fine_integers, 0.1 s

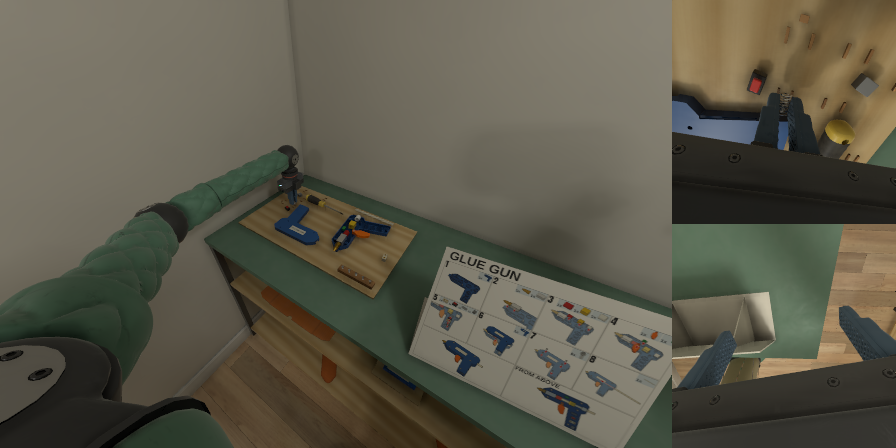R 645 -560 1167, 0 0 -100, 0 -100 0, 110. L 929 516 843, 0 0 -100, 97 -26 0, 11. Base. Head 20 40. Camera 143 28 1480, 71 26 -65, 34 -94 0
64503,-56012,116739,-31402,-1,34,11000,92920,51627,84276,-24857,-19127,10,1088,0,0,0,3474,6992

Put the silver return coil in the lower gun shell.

64450,-56010,116767,-31409,0,34,11000,92882,50772,87467,-25080,-18950,54,811,0,1,0,3468,6993
